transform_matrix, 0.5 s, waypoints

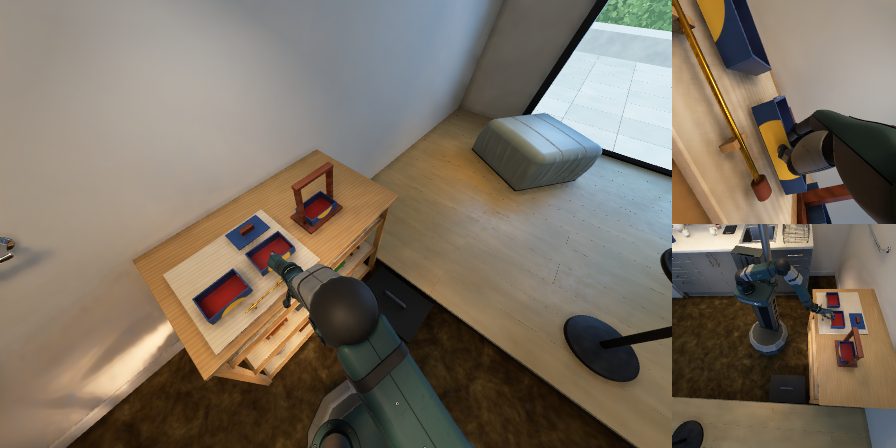R 24 697 38, 27 46 -84, -44 84 32, 0, tips 20 61 115, 21 73 127, 4 71 127. Base. Head 58 52. Camera -20 237 815, 33 52 -79, 85 -53 0
matrix: -0.855 -0.442 0.271 0.024 -0.287 0.838 0.464 0.697 -0.433 0.318 -0.843 0.038; gripper: 0.000; thumb: 0.020 0.061 0.115; index: 0.021 0.073 0.127; middle: 0.004 0.071 0.127
base: 0.000 0.000 0.000
head: 1.012 0.909

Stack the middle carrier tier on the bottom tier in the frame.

matrix: -0.854 -0.443 0.273 0.025 -0.285 0.837 0.467 0.692 -0.435 0.321 -0.841 0.063; thumb: 0.021 0.073 0.105; index: 0.021 0.065 0.126; middle: 0.004 0.064 0.125
head: 1.009 0.909
